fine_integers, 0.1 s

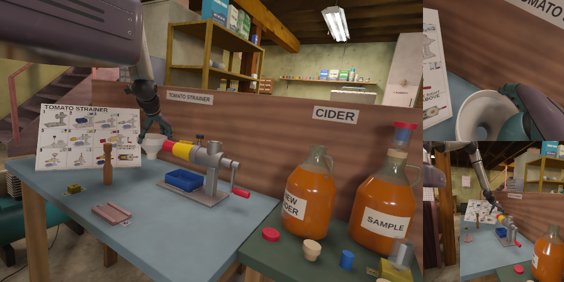R 571 341 906, -1 26 -96, 100 7 1, 96, tips 15 -15 121, 21 112 120, 4 110 124, -13 105 121, -28 103 103. Camera -38 -335 1110, 82 53 -21, 56 -82 9
57068,34142,90606,-20044,-21476,-2748,9600,1549,-1543,12094,2139,11248,12019,368,11042,12418,-1268,10497,12132,-2822,10299,10289

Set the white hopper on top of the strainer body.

57039,31445,97737,-20030,-21487,-2717,9600,1178,-531,12299,2057,10007,12424,415,9937,12598,-1236,10128,12217,-2810,10284,10278
